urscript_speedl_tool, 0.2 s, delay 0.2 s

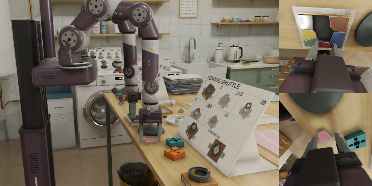R 38 440 1115, -1 100 0, 100 1 -2, 63. L -44 420 1394, 0 100 0, 12 0 -99, 46. Base. Camera 461, 0 22 98, 100 2 0

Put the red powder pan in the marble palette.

speedl(in_tool([0.000, 0.000, 0.000, 0.01, -0.01, 0.00]), a=5) # right
rq_move(207) # right
speedl(in_tool([0.000, 0.000, 0.000, 0.00, 0.00, 0.00]), a=5) # left
rq_move(90) # left
set_base([0.000, 0.000, 0.00])
